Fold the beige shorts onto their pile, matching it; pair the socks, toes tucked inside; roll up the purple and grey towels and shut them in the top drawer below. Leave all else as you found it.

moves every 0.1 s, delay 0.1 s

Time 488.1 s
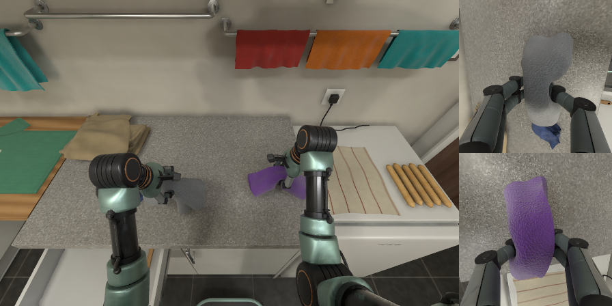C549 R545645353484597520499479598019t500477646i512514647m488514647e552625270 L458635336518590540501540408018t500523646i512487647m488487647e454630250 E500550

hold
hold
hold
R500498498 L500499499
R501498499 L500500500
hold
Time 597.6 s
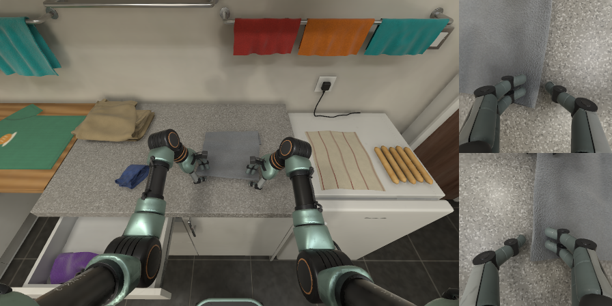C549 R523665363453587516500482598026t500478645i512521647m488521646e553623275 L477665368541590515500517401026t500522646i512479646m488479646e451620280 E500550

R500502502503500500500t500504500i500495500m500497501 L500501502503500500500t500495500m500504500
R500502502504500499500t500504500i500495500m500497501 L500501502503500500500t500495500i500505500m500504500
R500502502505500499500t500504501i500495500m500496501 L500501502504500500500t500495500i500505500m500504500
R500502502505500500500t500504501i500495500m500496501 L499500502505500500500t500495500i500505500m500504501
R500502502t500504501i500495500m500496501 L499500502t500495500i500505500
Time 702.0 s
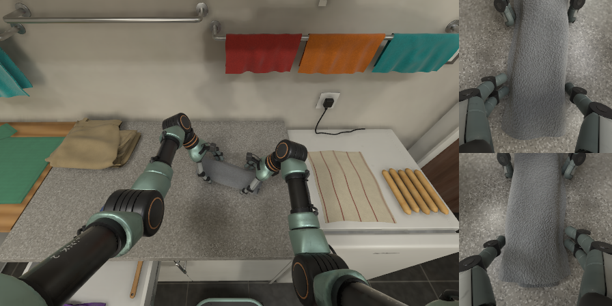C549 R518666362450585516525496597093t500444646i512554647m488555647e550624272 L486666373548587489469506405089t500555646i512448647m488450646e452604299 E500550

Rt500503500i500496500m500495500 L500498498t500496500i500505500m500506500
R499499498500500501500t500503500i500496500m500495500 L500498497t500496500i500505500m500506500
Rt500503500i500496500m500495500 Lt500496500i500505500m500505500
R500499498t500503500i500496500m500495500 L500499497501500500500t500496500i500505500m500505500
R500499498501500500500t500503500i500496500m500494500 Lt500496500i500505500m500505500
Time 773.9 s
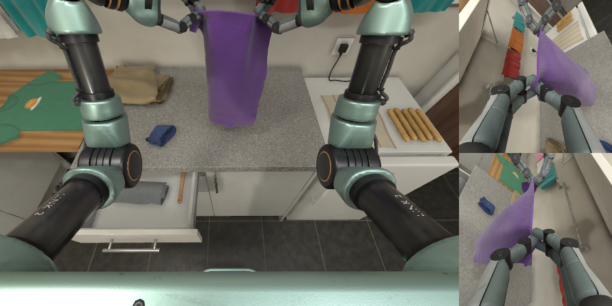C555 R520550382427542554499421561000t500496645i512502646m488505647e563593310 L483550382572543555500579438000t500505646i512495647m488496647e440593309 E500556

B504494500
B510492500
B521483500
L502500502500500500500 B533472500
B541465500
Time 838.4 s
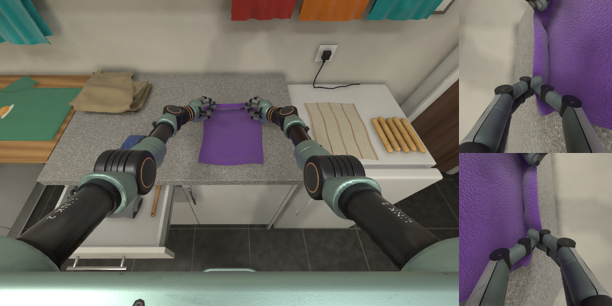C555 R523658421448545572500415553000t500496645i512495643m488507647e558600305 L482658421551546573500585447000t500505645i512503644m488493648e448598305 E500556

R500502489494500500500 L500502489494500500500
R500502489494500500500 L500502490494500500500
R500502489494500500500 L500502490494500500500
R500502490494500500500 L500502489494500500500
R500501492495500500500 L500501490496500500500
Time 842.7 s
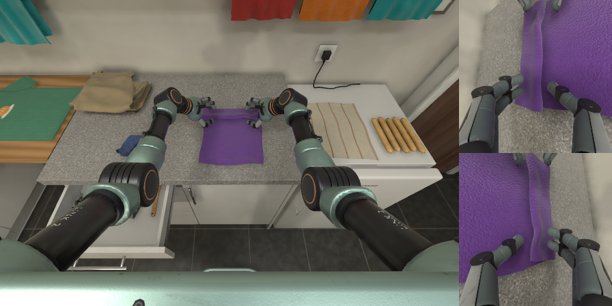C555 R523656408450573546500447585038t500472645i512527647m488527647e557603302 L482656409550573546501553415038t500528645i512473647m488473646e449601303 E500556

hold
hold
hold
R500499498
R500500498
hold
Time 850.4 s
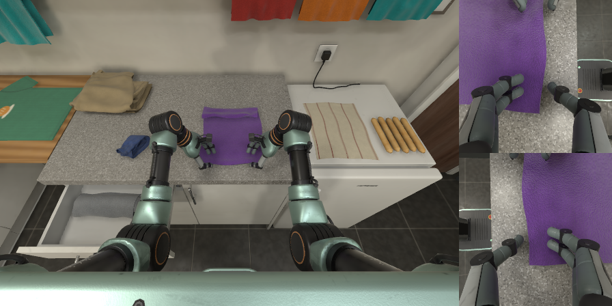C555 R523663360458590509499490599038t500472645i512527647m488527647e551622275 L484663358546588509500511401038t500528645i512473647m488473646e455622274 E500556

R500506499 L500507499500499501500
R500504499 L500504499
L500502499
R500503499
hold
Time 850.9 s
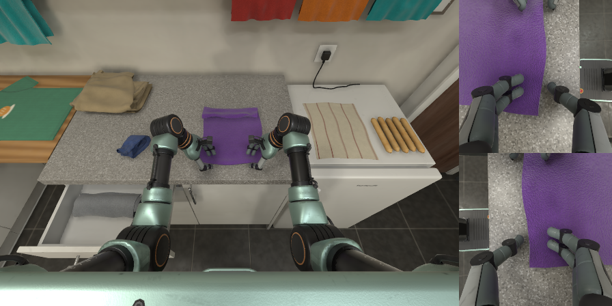C555 R523664360457590509499489599037t500472645i512527647m488527647e551622276 L484665359546588510501511401037t500528645i512473647m488473646e456622274 E500556

hold
R500503500t500504500i500495500m500495500 L500502501501500500500t500496500i500505500m500505500
R500503502501500500500 L500502502
R500503503t500504500i500495500m500495500 L500502502502500500500i500505500
R500503502501500500500t500504500i500495500m500495500 L500502503t500496500i500505500m500505500
R500503502502500500500t500504500i500495500m500495500 L500502502502500500500t500496500i500505500m500504500
R500503502503500500500t500504500i500495500m500495500 L500502503503500500500t500496500i500505500m500504500
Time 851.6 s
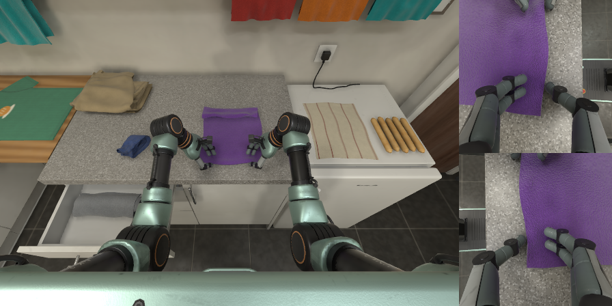C555 R523664362457590511499487599027t500477645i512520647m488522646e551622276 L484665360546588512501513401027t500524645i512480647m488479646e455622274 E500556

R500503502503500499500t500504500i500495500m500495500 L500502502503500500500t500496500i500505500m500504500
R500503502503500499500t500504501i500495500 L500502503504500499500t500496501i500505500m500504501
R500503502504500500500t500504501i500495500m500495500 L500502503505501499500i500505500m500504501
R500503502504500501500t500504501i500494500 L499502503505501499500t500496500i500505500m500505500
R501503503505500501500t500505500i500494500m500496500 L500503503504500500500t500495500i500505500m500506500
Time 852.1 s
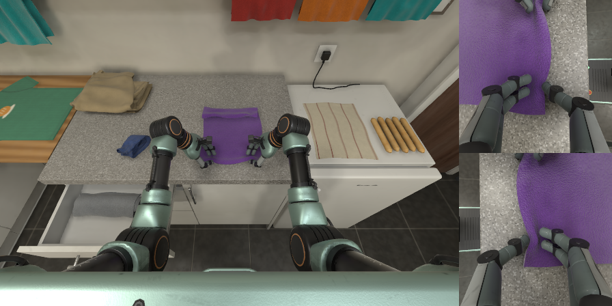C555 R523664363457589517499481598015t500483645i512513647m488516646e551623275 L484664362547587517500520402015t500518646i512487647m488485647e455623273 E500556

R501503503505500501500t500505500i500494500m500495500 L500503503503500500500t500495500i500506500m500506500
R500503502t500505500i500494499m500496500 L500502502502500500500t500496501i500506500m500505500
R500502501t500504500i500494499m500496500 Lt500496500i500506500m500505500
Rt500504501i500494500m500496501 Lt500495500i500506500m500505500
Rt500505500 Lt500494500i500506500m500505500
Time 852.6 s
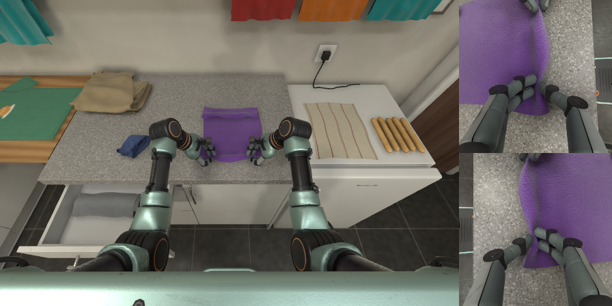C555 R523664364456587521499476597002t500488646i512506647m488510646e551623273 L484664363547586521500524403002t500512646i512495647m488491647e455623272 E500556

Rt500501499i500494499m500495500 Li500505499m500501499
Rm500493500 Lt500493497i500507497m500506498
Rt500504498i500496498m500498499 Lt500481490i500516492m500516493
Rt500517493i500488494m500489495 Lt500471482i500524486m500524488
Rt500528486i500480489m500482490 Lt500468479i500527484m500526486
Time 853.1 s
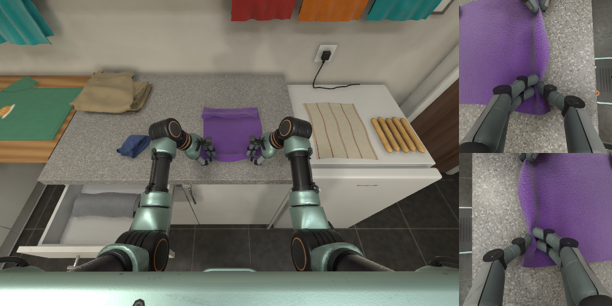C555 R523664364456587521499476597001t500487646i512503647m488508647e551623273 L484664363547586521500524403000t500509646i512498647m488494646e455623272 E500556

Rt500534479i500475484m500476486 Lt500469480
Rt500532480i500475485 Li500524485
R500503498m500477487 Lm500524487
hold
hold
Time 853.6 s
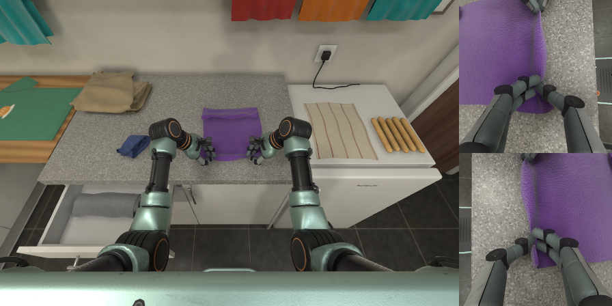C555 R523664364456587521499476597000t500492645i512503647m488506646e551623273 L484664363547585521500524403000t500509646i512499647m488495646e455623271 E500556

R500498499 L499498499
R500493500 L499492500
R500485502501500500500 L499485503500500500500
R500479504502500501500t500525485i500479488m500482490 L500480504501500500500t500473482i500519488m500522488
R500478505502500501500t500520490i500484492m500486494 L500478505502500499500t500478487i500515491m500518491
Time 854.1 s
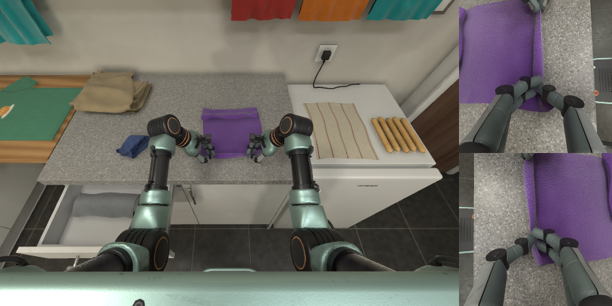C555 R523659365456587522499475597000t500492645i512503647m488506646e551623273 L484659364547586521500524403000t500508645i512502645m488495646e455623272 E500556

R501478506502500501500t500515493i500488494m500490496 L500478505503500499500t500484491i500510494m500513494
R500479507503499501500 L500479507503500500500t500486493i500509496m500511495
R501479507503499501500 L501479507502500500500
R501479508502500501500 L501479508502500500500
R500480508502500502500 L500479508503500500500i500509495
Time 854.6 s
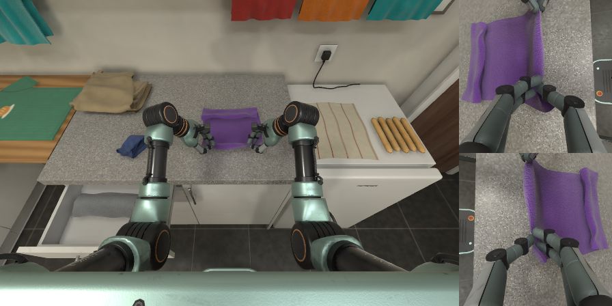C555 R524649369454585525499471596000t500491646i512504647m488506646e552621278 L484649368548584525501528404000t500508646i512502646m488494646e456621276 E500556

R500480509502500502500 L500480508503500501500
R500479509503500501500 L500479509503500500500
R500480510503500501500 L500480510503500500500
R500481510503499501500 L499481510503500499500m500512495
R500482510503499501500 L500482511503500499500
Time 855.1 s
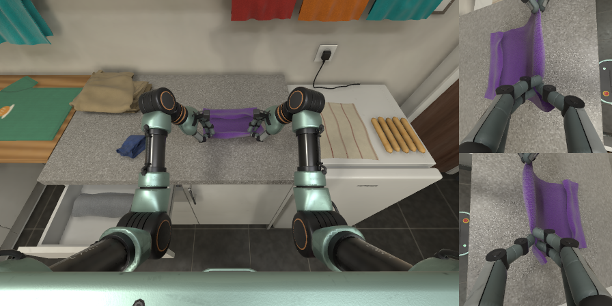C555 R523638375452583529499466594000t500491646i512504647m488506646e553618283 L484638374548582530501534406000t500508646i512502646m488494647e456618281 E500556

R500482511503500501500 L500482511503501499500
R501482511503500501500 L500482512503501499500
R501482512503499501500 L500483513503500499500
R500483512504499501500 L500483513503500499500
R500484513504500501500 L499483514504500499500
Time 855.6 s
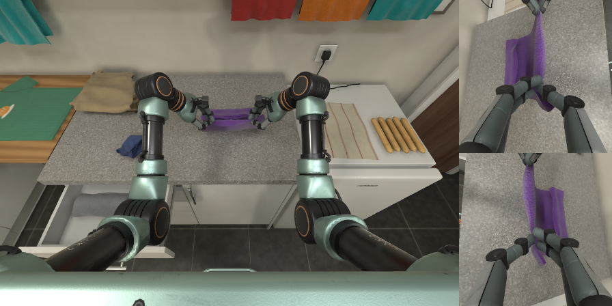C555 R523630381450580533499462592000t500491646i512504647m488507647e554615289 L484630380549580533501538407000t500508646i512502646m488494647e454614288 E500556

R500485514503500501500 L499485514504500499500
R500485514503500501500 L500485515503500499500
R500485515504500501500 L500485516503501499500
R500487515504500501500 L500487516504501499500
R500490512503500501500 L500490512
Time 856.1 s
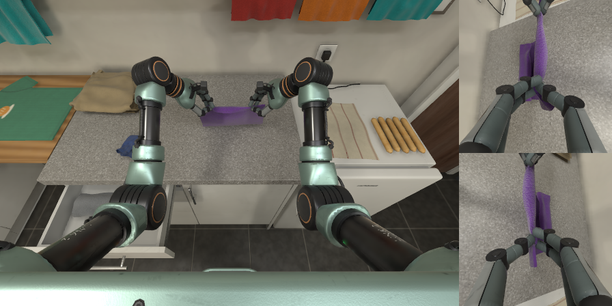C555 R523622390449577538500456590000t500491646i512504647m488507647e555610295 L484622390551577538500544410000t500508645i512505644m488494647e453610294 E500556

R500492508 L500493509502500500500
R500496503501500500500 L500496504
hold
hold
hold
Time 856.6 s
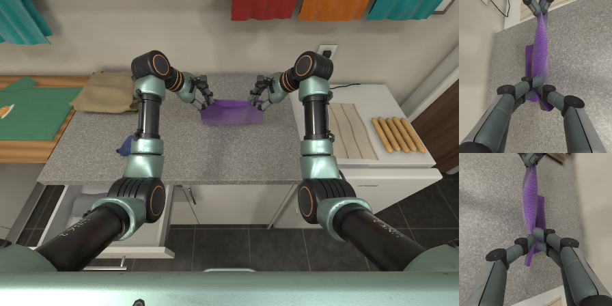C555 R523621392448576539500455589000t500491646i512504647m488507647e556609296 L484621392551577539500545411000t500508645i512505644m488494647e452608296 E500556

hold
hold
hold
hold
hold
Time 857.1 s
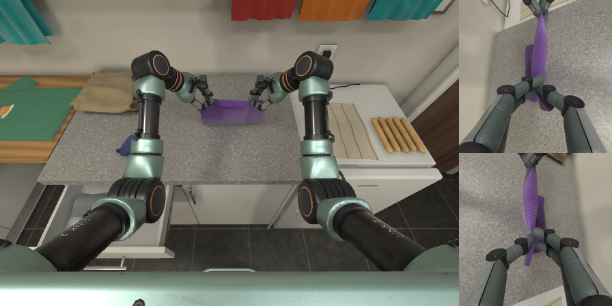C555 R523621392448576539500455589000t500491646i512504647m488507647e556609296 L484621392551577539500545411000t500508645i512505644m488494647e452608296 E500556

hold
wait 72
B505500500
B515500500
B528500500
B539500500
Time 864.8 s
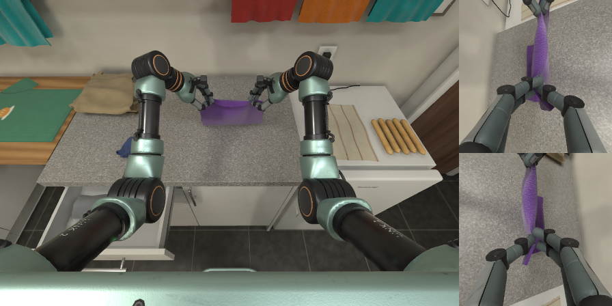C554 R523620394448576539500454589000t500491646i512504647m488507647e556609300 L484620393551576539500546411000t500508645i512505644m488494647e452608299 E500556

B547500500
B552500500
B554499500
B551499501
B544500501
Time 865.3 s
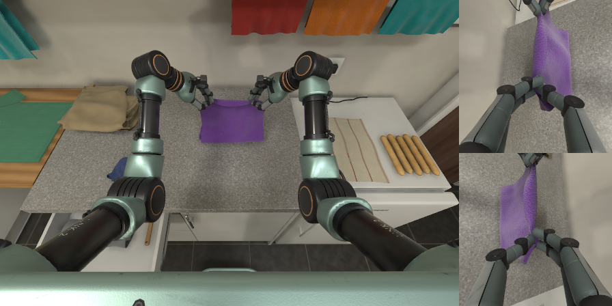C555 R523622392448577538500455589000t500491646i512504647m488507647e556608295 L484622392551577538500545411000t500508645i512505644m488494647e452608295 E500556

B535500500
B524500500
R500497496 B511500500
hold
hold
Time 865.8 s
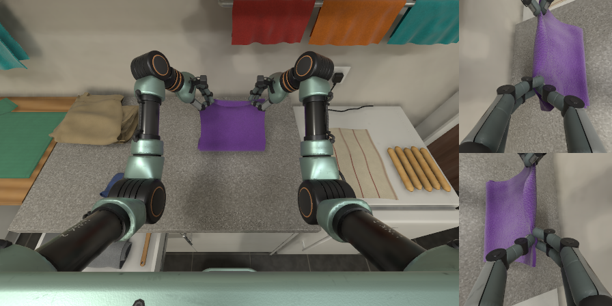C555 R523621391448576539500455589000t500491646i512504647m488507647e556609295 L484621391551577539500545411000t500508645i512505644m488494647e452608295 E500556

hold
hold
hold
hold
hold
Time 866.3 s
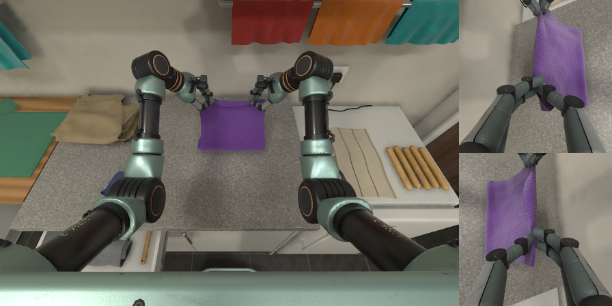C555 R523621392448577538500455589000t500491646i512504647m488507647e556608296 L484622392551577539500545411000t500508645i512505644m488494647e452608295 E500556

hold
hold
hold
hold
hold
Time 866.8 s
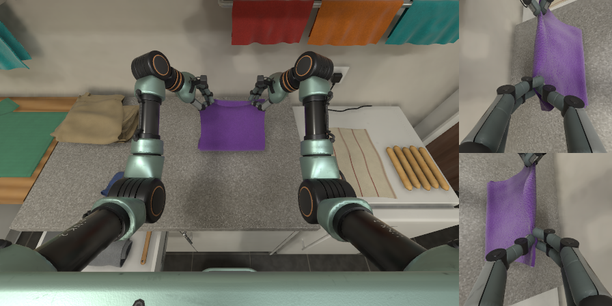C555 R523621392448576539500455589000t500491646i512504647m488507647e556609297 L484621392551577539500545411000t500508645i512505644m488494647e452608296 E500556

hold
hold
hold
hold
hold
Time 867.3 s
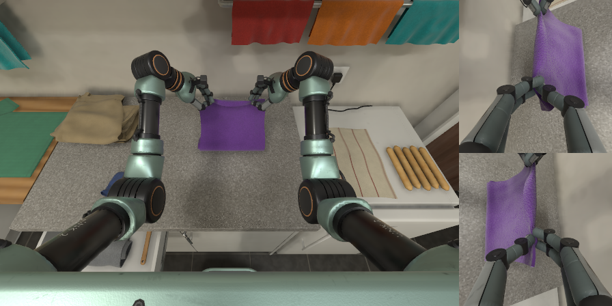C555 R523621392448576539500455589000t500491646i512504647m488507647e556609297 L484621392551577539500545411000t500508645i512505644m488494647e452608296 E500556

hold
hold
hold
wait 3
R500499503501500500500 L500499503501500500500
R500500507503500500500 L500500507503500500500
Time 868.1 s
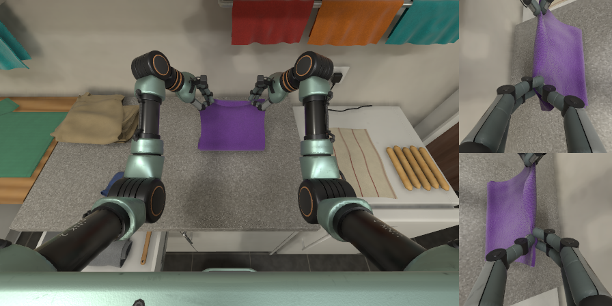C555 R523621393448576539500454589000t500491646i512504647m488507647e556608297 L484621393551577539500545411000t500508645i512505644m488494647e452608296 E500556

R500502511504500499500 L500502511504500501500
R501504513505501499500 L500504514505499501500
R500506515505501499500 L501505515505499500500
R500507514505500499500 L500507514505500500500
R500508513505500499500 L500508514505500501500
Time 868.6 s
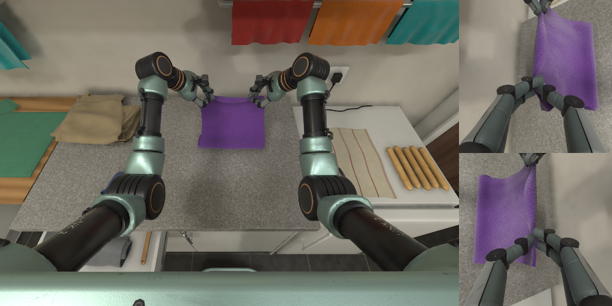C555 R523624400450574544500449586000t500491646i512504647m488507647e556607298 L484624399550574545501551414000t500508645i512505644m488494647e452606298 E500556

R500509513505501500500 L500509514505499501500
R500510512505501500500 L500510512505499501500
R500511511504500499500 L500511510504500500500
R500513510504500499500 L500513509504500500500
R500513509504501500500 L500513509504499501500
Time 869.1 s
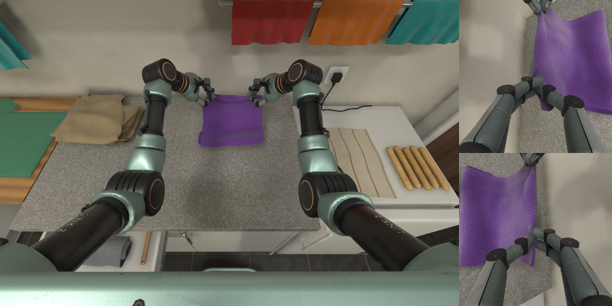C555 R523630408450571551499441581000t500491646i512504647m488507647e556606300 L484630407549571551500559419000t500508645i512505644m488494647e452605299 E500556

R500514508504501500500 L500514508504499501500
R501514507504500499500 L500513508504499500500
R501514507504500499500 L499514507504499500500
R500514507504501499500 L500514507503500501500
R499515506503501500500 L500516506503500501500
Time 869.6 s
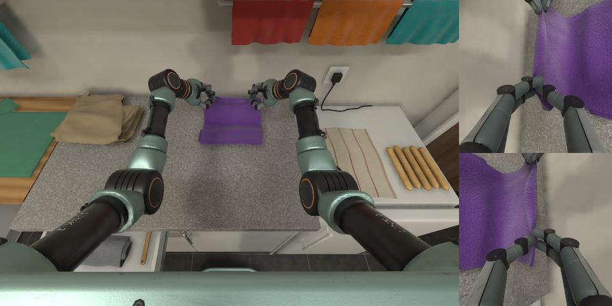C555 R524637412451568555499437577000t500491646i512504647m488507647e556605300 L484637412548568556501563423000t500508645i512505644m488494647e451604300 E500556

R499516506503501500500 L500515506503499500500
R500515505503501499500 L499516505503499500500
R500515504503500499500 L500515504503499501500
R500512502503500499500 L500512502503500501500
R501508501 L501508500
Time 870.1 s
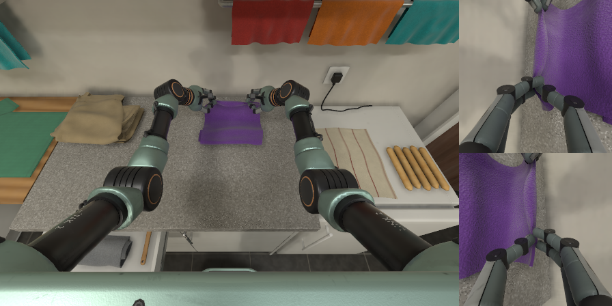C555 R523646416452565559499433574000t500491646i512504647m488507647e556604301 L484646415547566559500567426000t500508645i512505644m488494647e451603301 E500556

R500504499 L500503500501500500500
L500500499
hold
hold
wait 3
R500502500501500500500 L500502500501500500500
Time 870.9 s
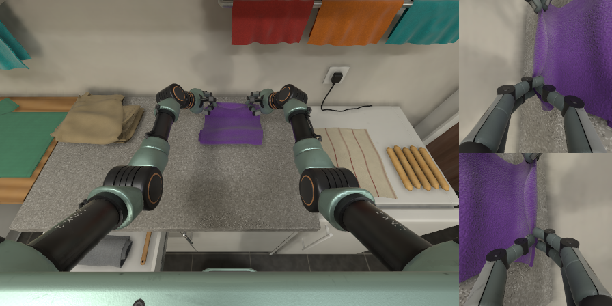C555 R523648416453565560499432573000t500491646i512504647m488507647e556604301 L484648416547565560500568427000t500508645i512505644m488494647e451603301 E500556

R500506502502500500500 L500507502
R500511504502500500500 L499511504502500500500t500486493
R500513506502500500500 L500513505503500500500
R500512505502500500500 L500512504
R501508502 L500508502
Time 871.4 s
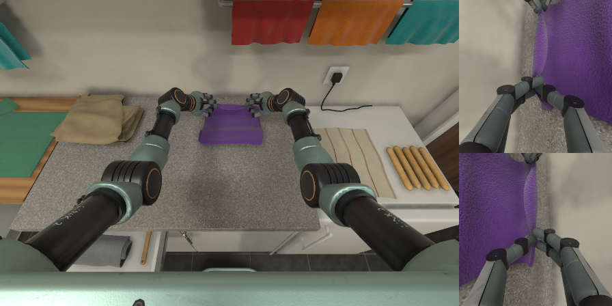C555 R523653419453563561499430571000t500491646i512504647m488507647e556600304 L484653418547563562500570429000t500507645i512505644m488494647e451599304 E500556

R501503499501501500500
hold
hold
L500498498
hold
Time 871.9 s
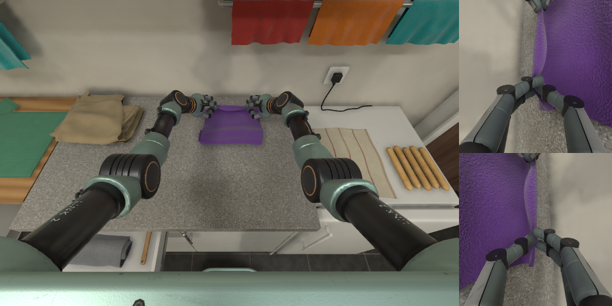C555 R524655419453562563500429571000t500491646i512504647m488507647e556600305 L484655419547563562500570429000t500507645i512505644m488494647e450597306 E500556

hold
hold
hold
R499497497 L500497496
hold
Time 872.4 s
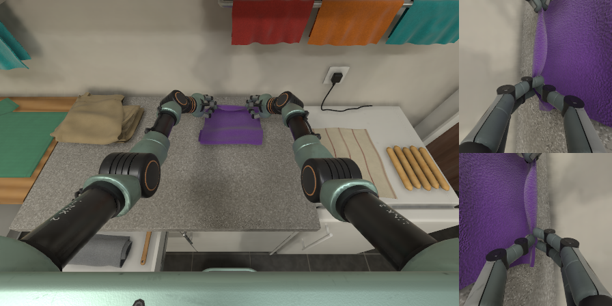C555 R523655419453562562500429571000t500491646i512504647m488507647e556600305 L484655419547563562500570429000t500507645i512505644m488494647e450597305 E500556

hold
L500498497
hold
hold
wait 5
R500496497500499500500 L500496497
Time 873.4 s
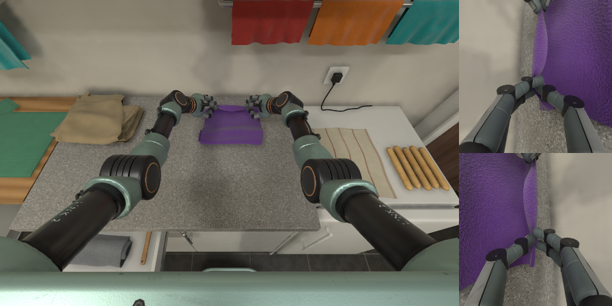C555 R523655419453562562500429571000t500491646i512504647m488507647e556600305 L484655419547563562500570429000t500507645i512505644m488494647e451598305 E500556

R500493496499499500500t500506496i500496497m500498498 L500493496t500495497i500496501m500504498
R500490494498500500500t500480503i500523503m500522503 L500490494498500500500t500521503i500469506m500478503
R500489493497500500500t500460502i500545501m500540502 L500488493497500500500t500541503i500446505m500458502
R499488492497500500500t500455500i500548499m500544500 L500488492497500500500t500546501i500445501m500453499
R500488492497500500500t500467497i500534497m500533497 L500489492497500500500t500534497m500466497
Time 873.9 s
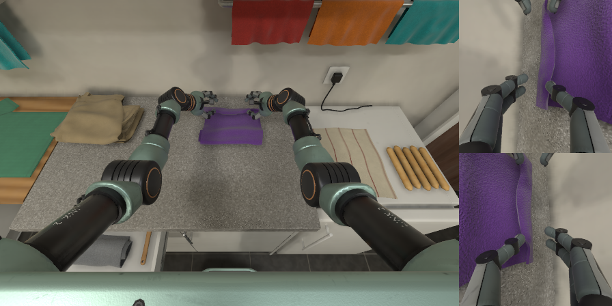C555 R523651417453565560499432573065t500458648i512540650m488540650e556602303 L484651417547565560500568426065t500542649i512461650m488460650e451601302 E500556

R500489492496500500500i500518497m500518497 L500489492496500500500i500481496
R500489492496500500500t500493499 L500489492496500500500i500492498
R499489492496500500500i500503499 L500489492496500500500
R499490492496500500500 L500489492496500500500
R499489492495500500500 L500489491495500500500
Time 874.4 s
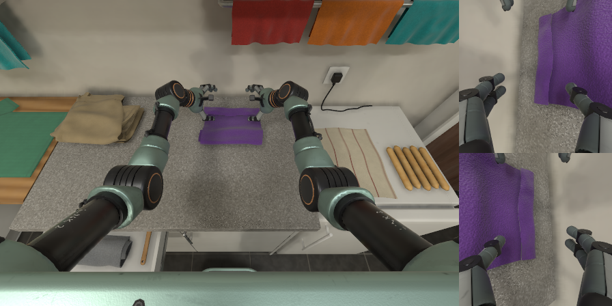C555 R523646414453569555499437578099t500441646i512558647m488557647e556604301 L484646413547569555500562422099t500559645i512443647m488442647e451603301 E500556

R500489491495500500500 L501490491495500500500
R499490490496500500500 L501490491496500500500
R499492490496500500500 L501491490496500500500
R499493489495500500500 L501492489496500500500
R499493489495500500500 L501494489495500500500
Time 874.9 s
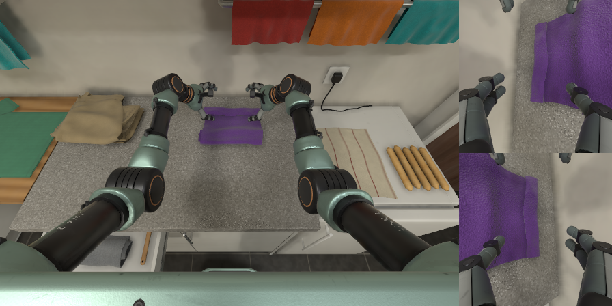C555 R523642409453573549500444583100t500441646i512558647m488557647e555605300 L484642409547573550500556417099t500559645i512443646m488442647e452604300 E500556

R498495488494500500500 L501496488494500500500
R498497488494500500500 L501497488493500500500
R499498488494499501500 L501499488493500500500
R499499488494499501500 L501498488494501500500
R499498488494500500500 L501498488494501499500
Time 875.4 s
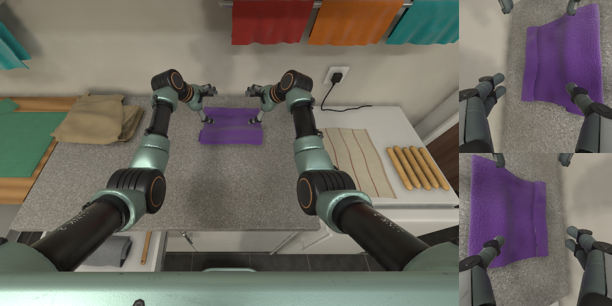C555 R522641403452578541499453588100t500441646i512558647m488558647e555605300 L485641403547578541500546411099t500559645i512443646m488442647e453604300 E500556

R498499487494500500500 L502499487494500499500
R498499487494500501500 L501499488494500500500
R499499488494500501500 L501499488494500500500
R499498488493500500500 L501498488494500500500
R499499488493499500500 L501499487493500499500
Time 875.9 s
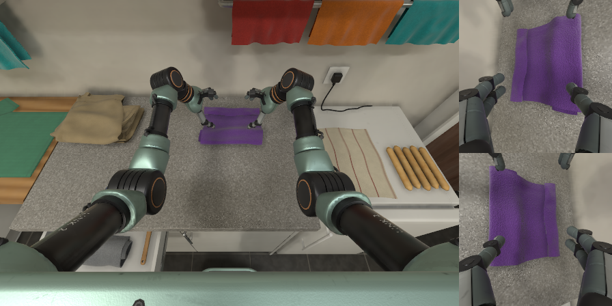C555 R522641397452582532500464593100t500441646i512558647m488558647e554605300 L485641397547582532501536407099t500559645i512443646m488442647e453605299 E500556

R499498488493499501500 L501498488493501499500
R499499488493500501500 L500498489493501500500
R499500489493500500500 L501500488493500500500
R499501489494500500500 L501502488494500500500
R499503489495500500500 L501504489494500500500
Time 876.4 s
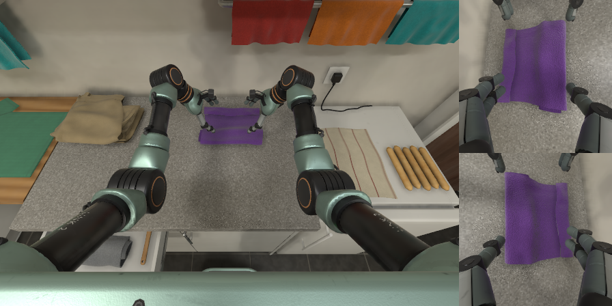C555 R521642392451585521500475597100t500441646i512558647m488558647e554605300 L486642391548585522501524403099t500559645i512443646m488442647e453604299 E500556

R499505489494500500500 L501504490495500500500
R499507491494500500500 L501506491495500500500
R499507492495500500500 L501508492495500500500
R500506494496500500500 L500506494495500500500
R500504496497500500500 L500504496
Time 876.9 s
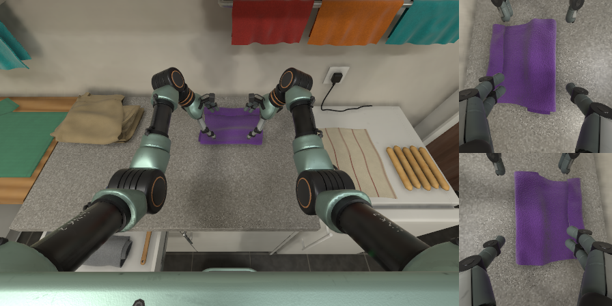C555 R521646387451586513500485599100t500441646i512558647m488558647e554605300 L486646387548587513501514401099t500559645i512443646m488442647e453604300 E500556

R500501498
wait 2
L500499498
hold
R500500499
hold
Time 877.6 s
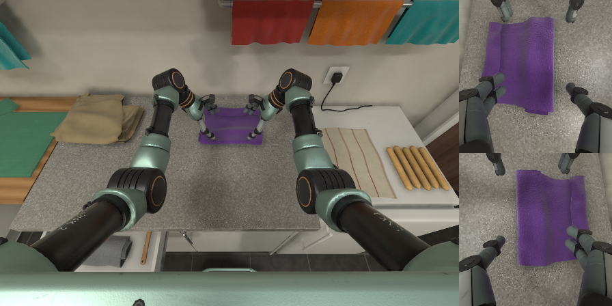C555 R521646387451587512500486599100t500441646i512558647m488558647e554604300 L486646387548587513501514401099t500559645i512443646m488442647e453604300 E500556

R500500499
hold
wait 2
R502500500t500511500i500492500m500492500 L499500499t500489500i500509500m500508500
R503501501501500500500t500514500i500488500m500488500 L498501500t500486500i500512500m500511500
R504502501502500499500i500488500m500488500 L496502502501500501500i500512500m500511500
